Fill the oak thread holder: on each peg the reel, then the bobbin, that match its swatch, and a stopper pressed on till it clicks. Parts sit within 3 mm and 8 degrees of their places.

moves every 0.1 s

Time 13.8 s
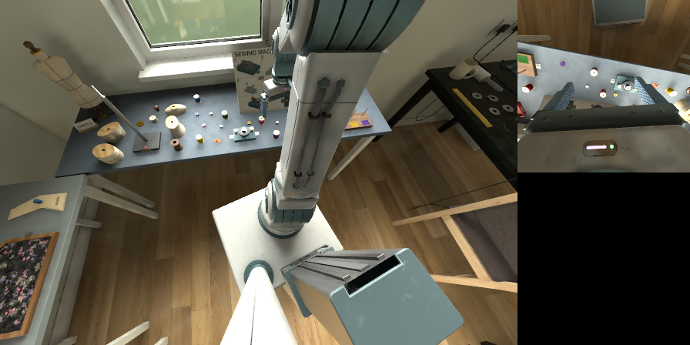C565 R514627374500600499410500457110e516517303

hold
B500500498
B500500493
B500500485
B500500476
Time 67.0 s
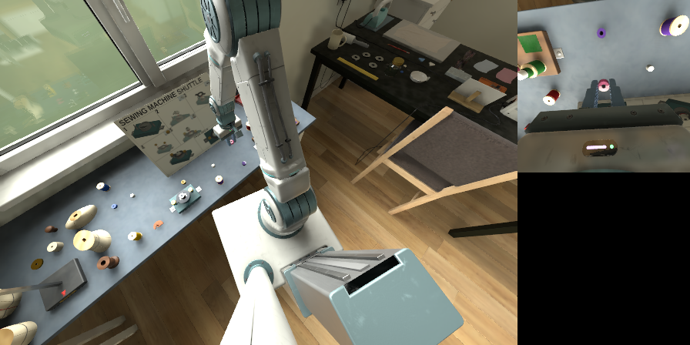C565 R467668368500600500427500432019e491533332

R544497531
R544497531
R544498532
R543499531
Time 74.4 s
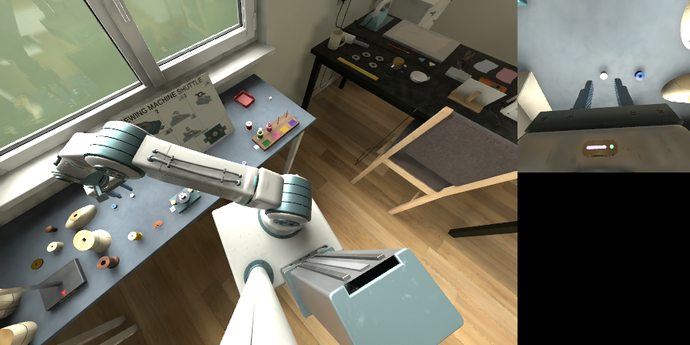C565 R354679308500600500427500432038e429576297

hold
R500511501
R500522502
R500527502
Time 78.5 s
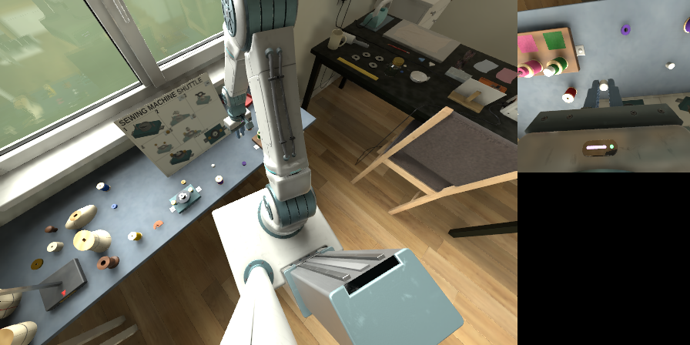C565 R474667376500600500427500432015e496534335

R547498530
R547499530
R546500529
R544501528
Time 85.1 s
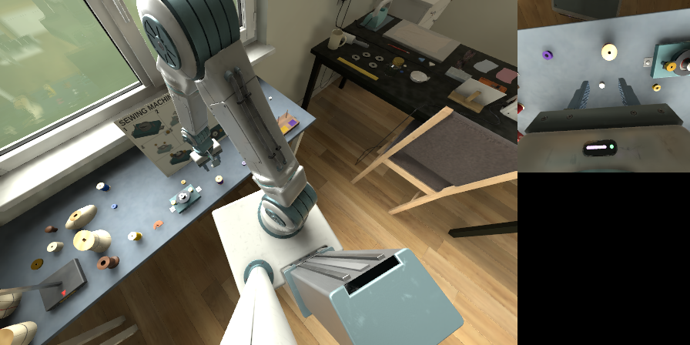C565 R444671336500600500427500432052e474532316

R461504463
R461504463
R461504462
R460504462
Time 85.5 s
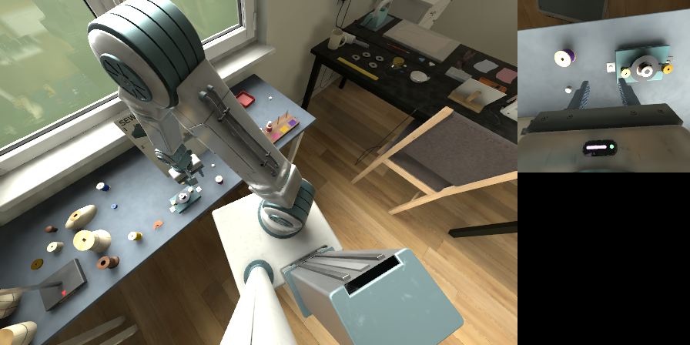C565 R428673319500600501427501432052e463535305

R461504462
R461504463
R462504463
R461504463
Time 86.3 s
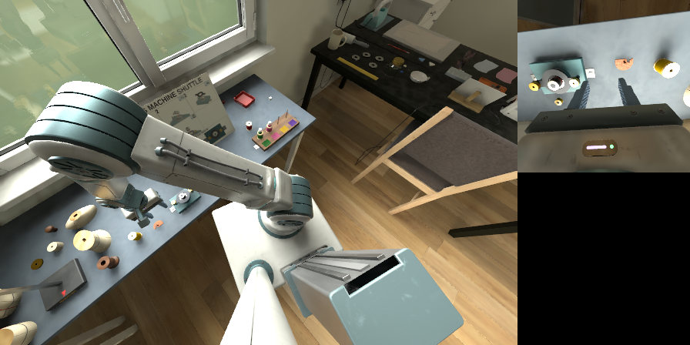C565 R396676289500600501427501432052e446547283

R461504463
R463504464499500500500
R466503467
R472503473
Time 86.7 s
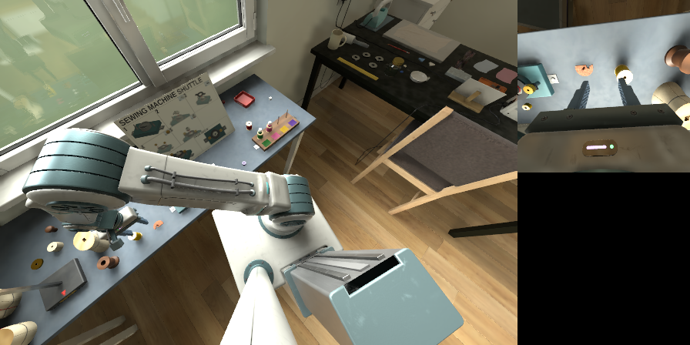C565 R378678271501600500427501432052e438556275

R480502481
R488501489
R495500495
R499500499
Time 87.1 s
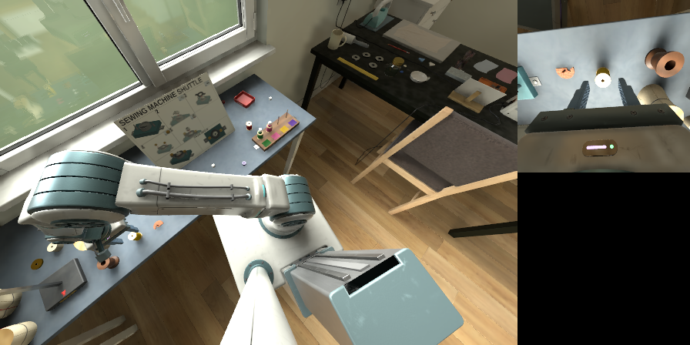C565 R372679265501600500427501432052e436560271

hold
hold
hold
R502511501
R502522501
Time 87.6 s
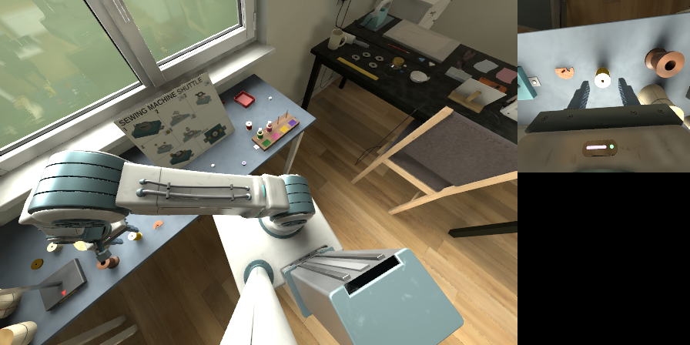C565 R372681265500600500427500432052e435561272

R502522501
R501514500
R501507500
hold
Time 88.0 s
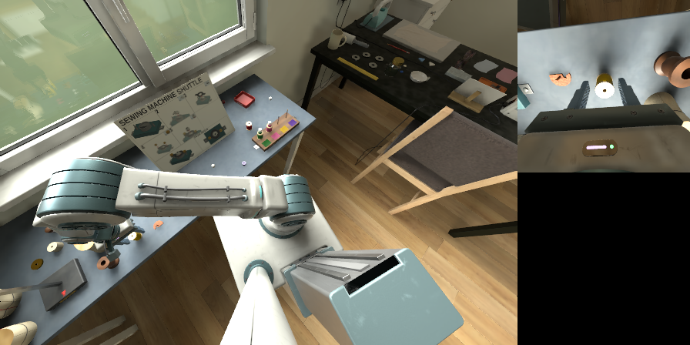C565 R373688265501600500427500432052e433565271

hold
R500499500500500501467
hold
R500500500500500500500
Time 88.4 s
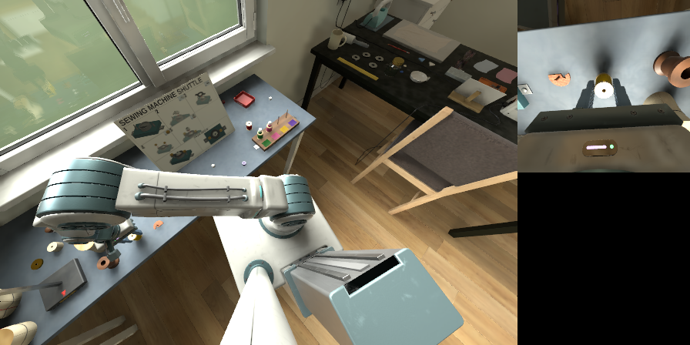C565 R373688265500600500427500432030e433565271

hold
R501498501
R503486503
R507474507
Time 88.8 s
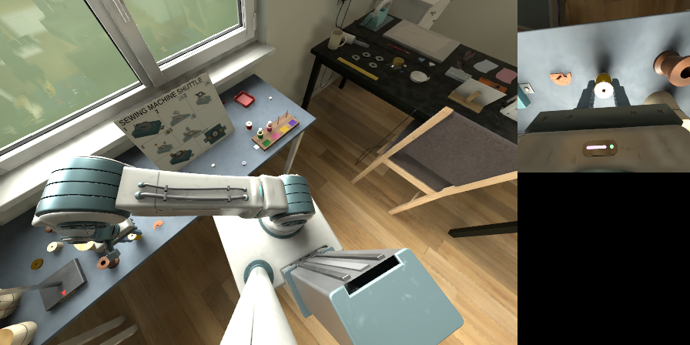C565 R374685266500600500427500432030e434563272

R518470517
R529473527
R535479534
R537483536
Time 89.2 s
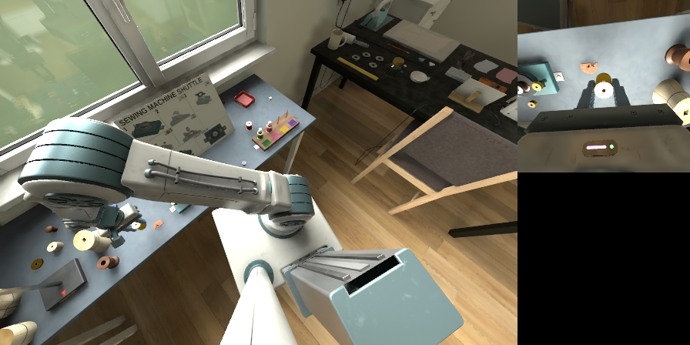C565 R384674276499600500427499432030e443550278

R538487536
R538488536
R538488537
R538489537
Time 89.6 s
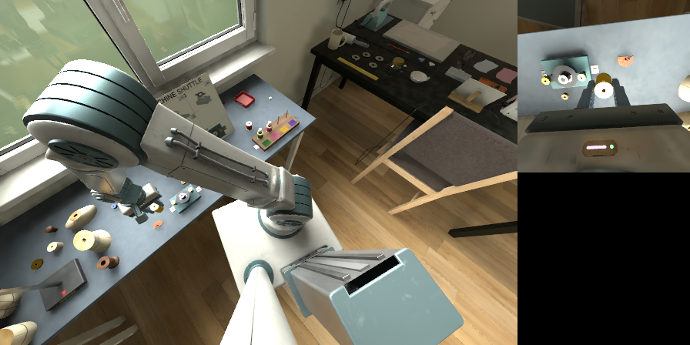C565 R398669290500600500427500432030e453539287

R538490537
R538491537
R539492537
R539492538
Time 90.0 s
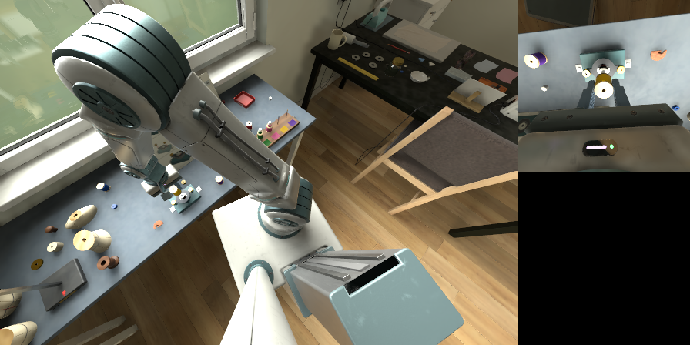C565 R417665308500600500427499432030e463532296

R539493538
R539493538
R538494538501500499500
R539495538
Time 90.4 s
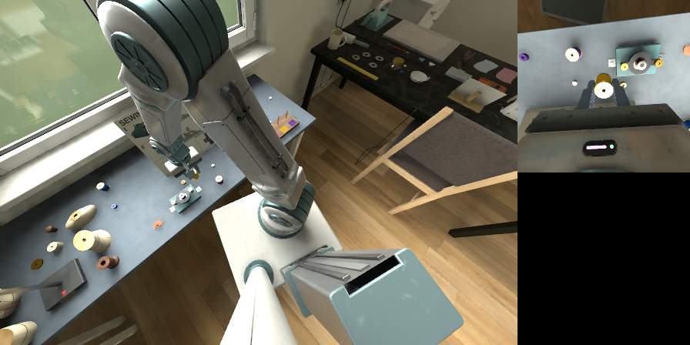C565 R433662325500600500427500432030e474528304

R539496537
R539496538
R540497538
R540497538
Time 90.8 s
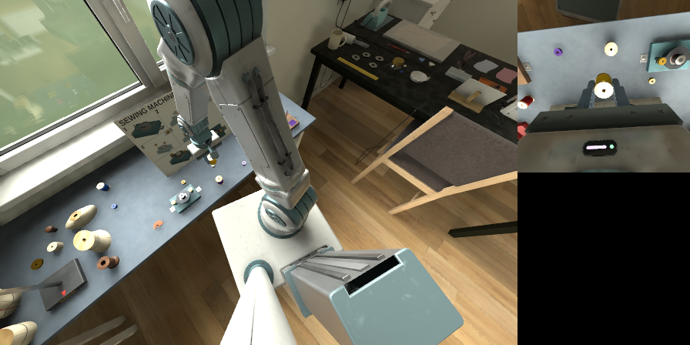C565 R448660339500600500427500432030e484526311

R539498537
R539499537
R540500538
R540500538
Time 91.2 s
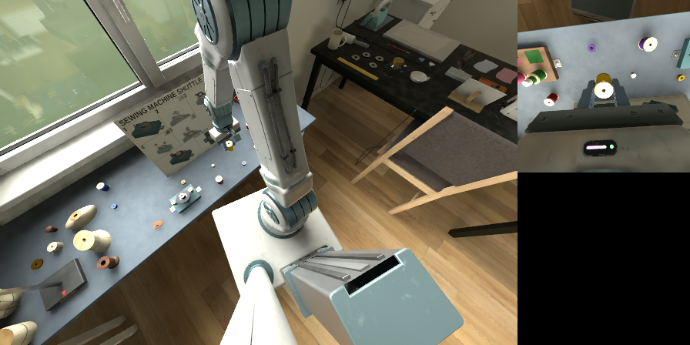C565 R465660355500600500427500432030e492526319

R539500538
R539501537
R539502537
R540502538
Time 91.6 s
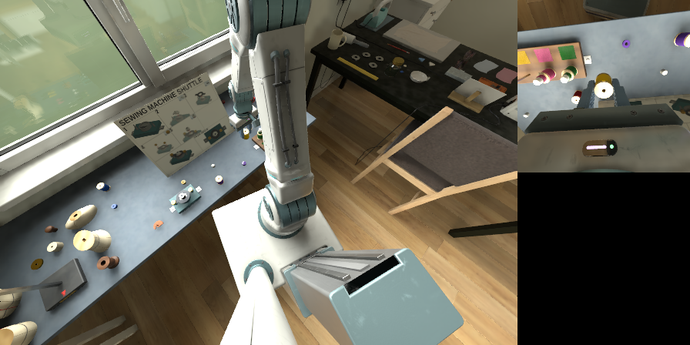C565 R483660374500600499427500432030e500528328

R540502537
R539503537
R539504537
R539504537
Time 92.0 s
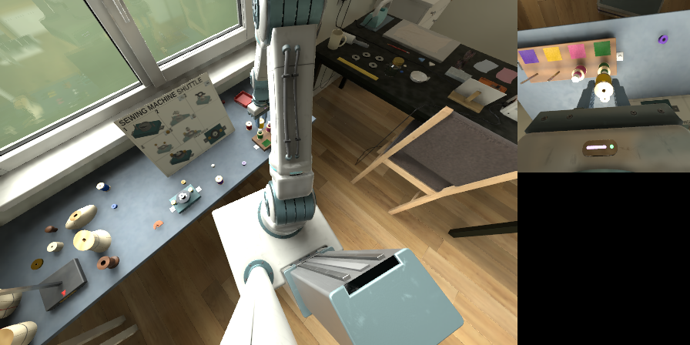C565 R500661390500600499427499432030e508533337

R539505536
R537505535
R532505531
R527504526501500499500
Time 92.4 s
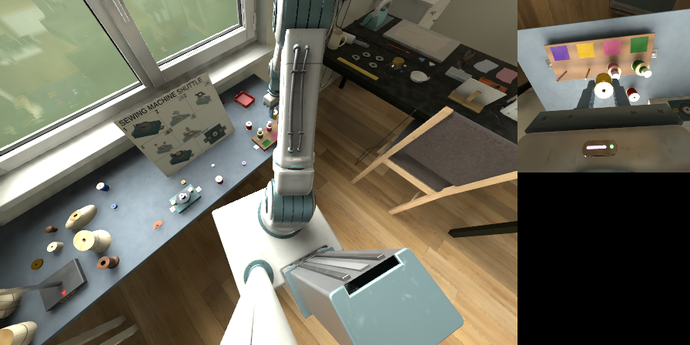C565 R514663404500600499427499432030e516540346

R519502518
R511501511
R505501505
hold
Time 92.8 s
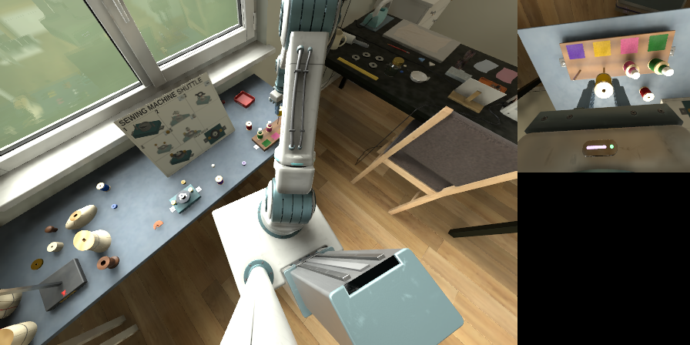C565 R521664411500600500427500432030e518543349

hold
hold
R500501499
R500503499
R499505499
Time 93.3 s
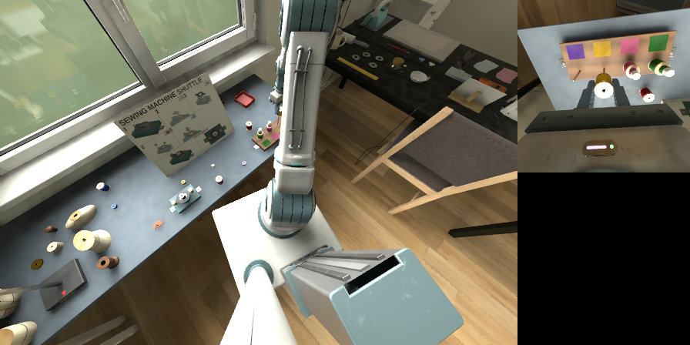C565 R521665411500600500427500432030e518543350

R499505500
R499505500
R500505500
R500505500
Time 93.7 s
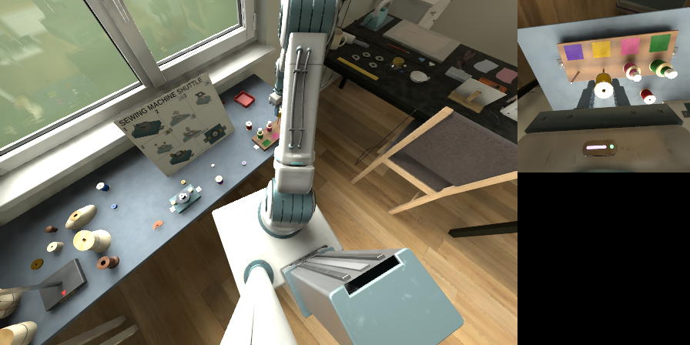C565 R521667410500600500427500432030e518544351

R500505500
R500504500
hold
hold
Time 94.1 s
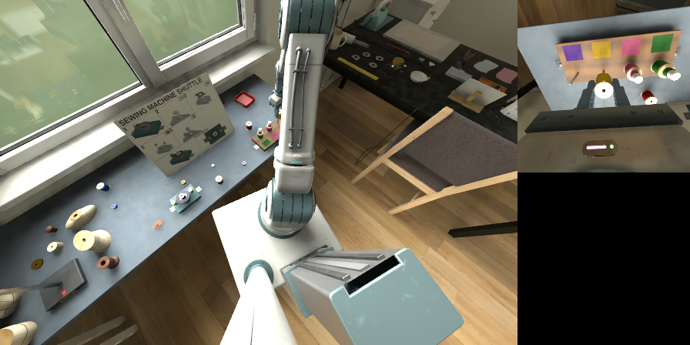C565 R521669410500600500427500432030e518545352

hold
R500512500
R500525500
R500529500
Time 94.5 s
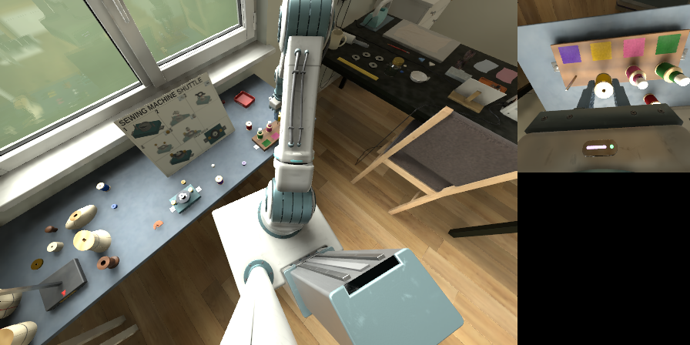C565 R521676410500600500427500432030e519548354

R500524499
R500517499
R500512499500500500514
hold
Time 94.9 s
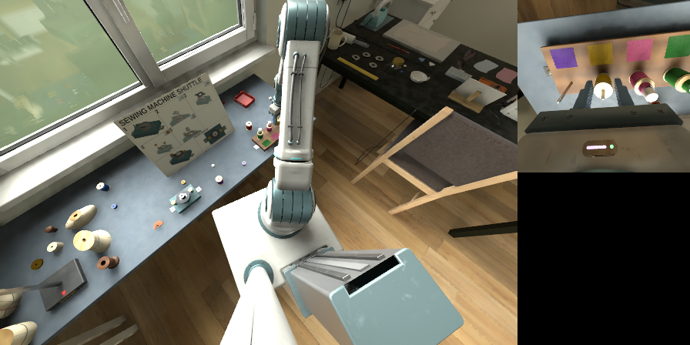C565 R521683410500600500427500432044e519553358

R500502500
hold
R500497500
R499483499
R496469497
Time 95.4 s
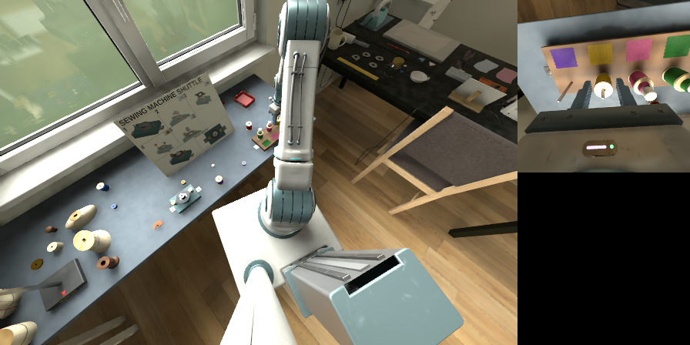C565 R521680410500600500427500432044e519551357

R486463490
R474466481
R464477474
R458490469
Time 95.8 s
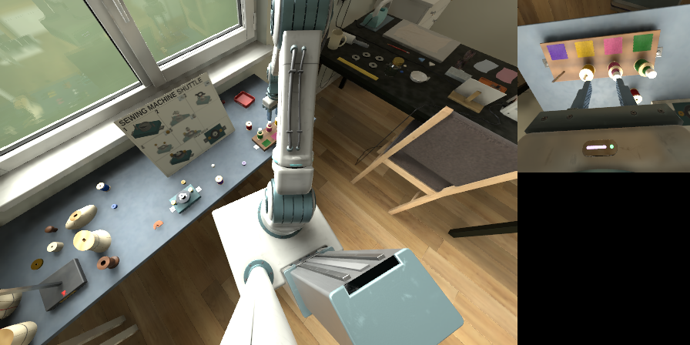C565 R513667405500600500427501432044e513540347

R456499468
R455502468
R455502467
R455503467
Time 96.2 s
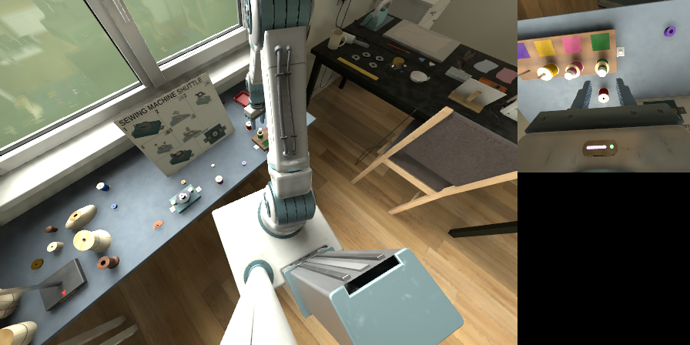C565 R492667388501600500427501432044e502535340

R455504467500500501500
R455504468500500501497
R455504467
R455505467499500500497
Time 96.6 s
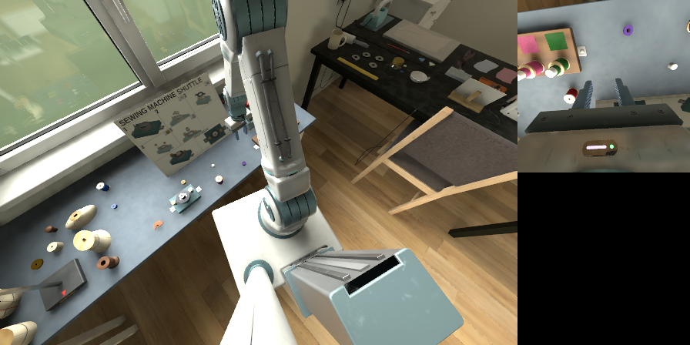C565 R473668374500600501427501432041e491534333

R455506467
R455506468e470502483
R455506467e470503481
R456506467e471504482
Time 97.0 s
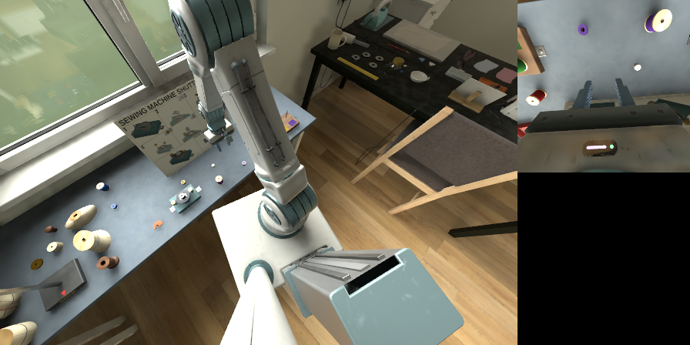C565 R454671360501600500427501432041e478535326

R456506467e472505482
R455507468500500501500e472507482
R455507467
R456508467
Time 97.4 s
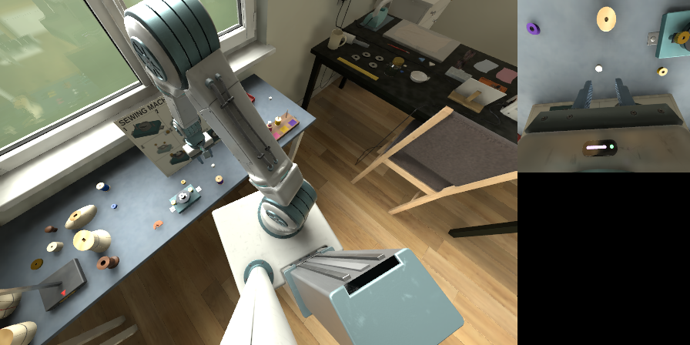C565 R437673347500600500427500432041e466538317

R456508467
R457508468
R460507470
R465507473
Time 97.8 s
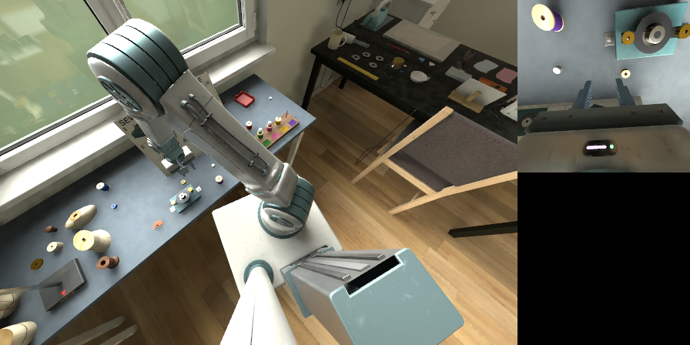C565 R416677332500600500427501432041e455543308

R474505480
R483503487
R492501495
R497500499
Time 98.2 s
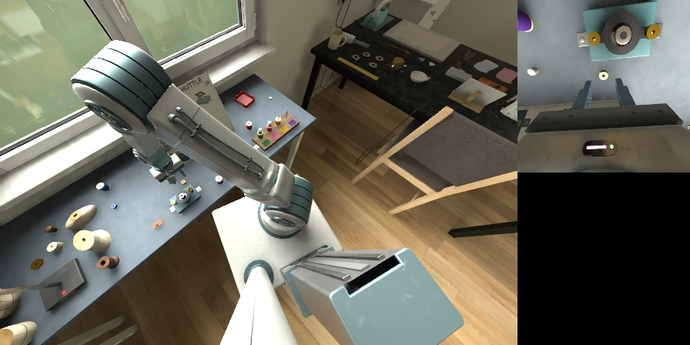C565 R408679325500600500427501432041e450546304

hold
hold
hold
R501512500
R501523501
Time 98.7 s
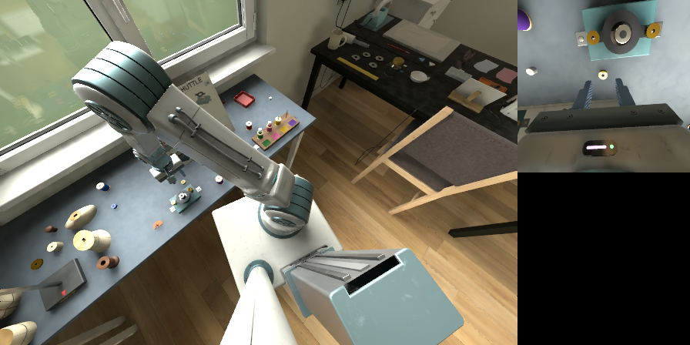C565 R408680325500600500427500432041e449547305

R501526501
R501523500
R501517499
R500511500
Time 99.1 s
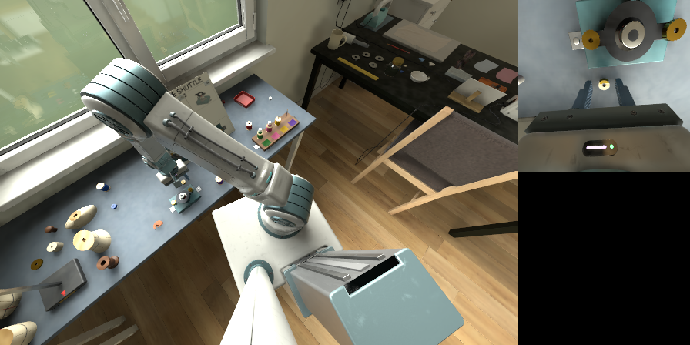C565 R409690325500600500427500432041e444553307

hold
hold
R500500500500500500468
hold
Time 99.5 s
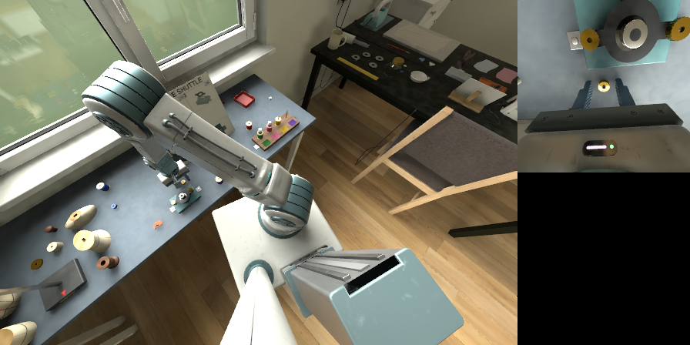C565 R408692325500600500427500432030e443554308

hold
hold
R501498501
R508491507
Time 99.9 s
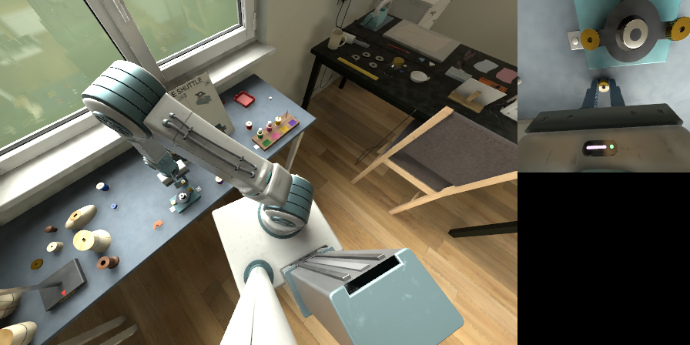C565 R409691326500600500427500432019e444554308

R517484514
R528482523
R536484530
R540486534
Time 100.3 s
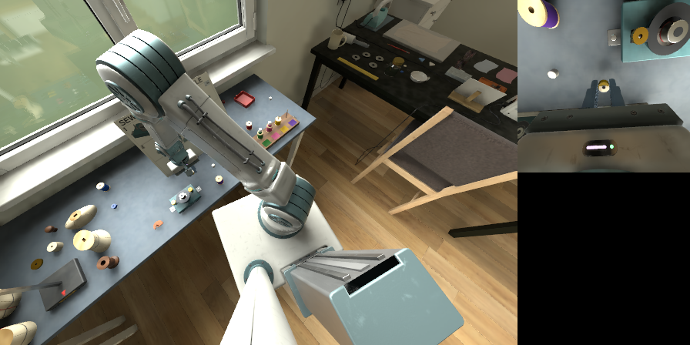C565 R419685335500600500427500432019e452547314

R540487534
R540487533
R541488533
R542488534
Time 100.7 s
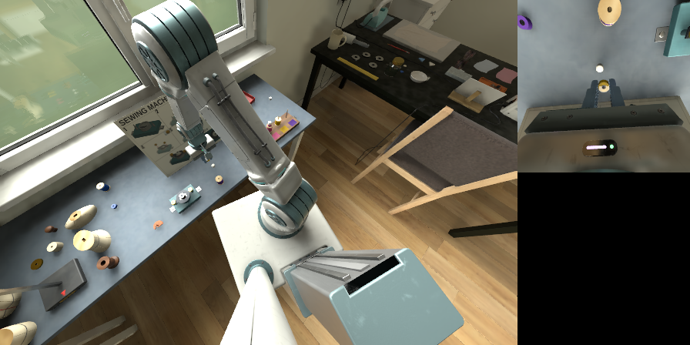C565 R439678351500600500427500432019e465541324

R542488534
R542489533
R541490533
R542490533
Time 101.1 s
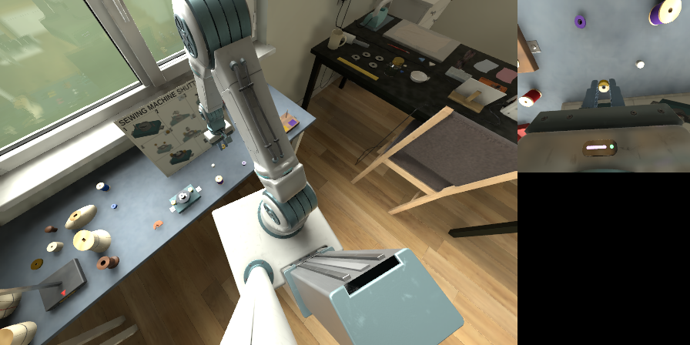C565 R457674366500600500427500432019e479538331

R542490533
R542490533
R543491532
R543492531
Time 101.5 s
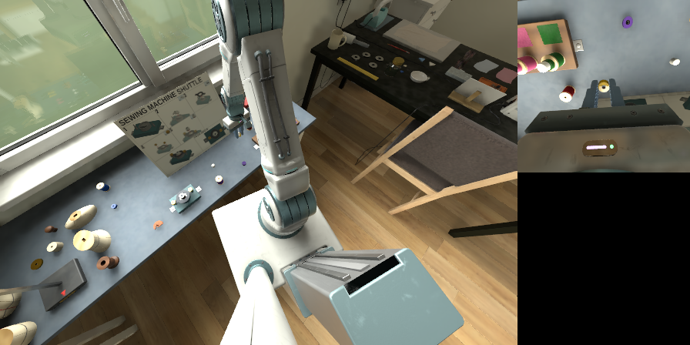C565 R475670380500600500427500432019e492536337

R543493531
R544494531
R544495531
R545496530
